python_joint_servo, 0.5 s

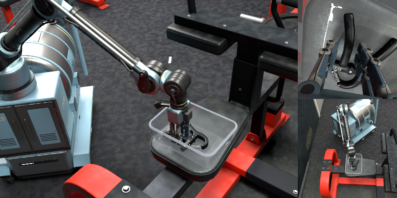R joints -59 53 125 -1 89 9, 704 735 26, 1 0 -100, -76 65 0, 42. Camera 1669 618 1016, -77 1 -63, 8 99 -9
arm.servo_j([-1.025, 0.922, 2.182, -0.015, 1.556, 0.164])
arm.gripper.move(0.042)

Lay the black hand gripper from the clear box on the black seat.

arm.servo_j([-1.024, 0.923, 2.181, -0.014, 1.557, 0.162])
arm.gripper.move(0.000)
